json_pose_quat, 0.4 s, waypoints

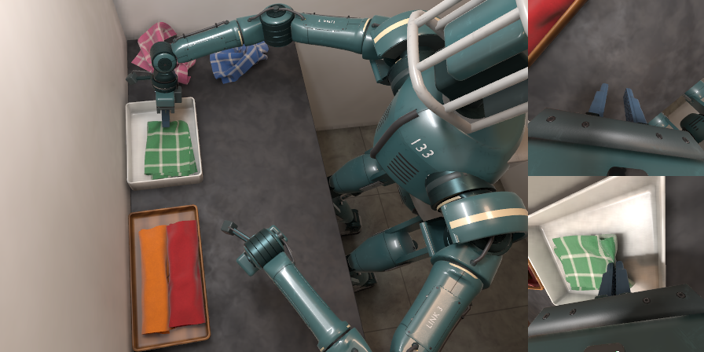R 634 -287 41, 13 31 -94, 4 -95 -31, 3. L 426 142 106, -5 -21 -98, -81 -56 16, 29. Camera 511 372 1063, -12 -40 -91, -99 15 6
{"right": {"position": [0.634, -0.287, 0.041], "rotation": [0.157, -0.985, -0.008, -0.070], "gripper": 0.003}, "left": {"position": [0.426, 0.142, 0.106], "rotation": [0.106, 0.884, -0.455, 0.026], "gripper": 0.029}}

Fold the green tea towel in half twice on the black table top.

{"right": {"position": [0.634, -0.295, 0.032], "rotation": [0.136, -0.988, -0.008, -0.068], "gripper": 0.000}}
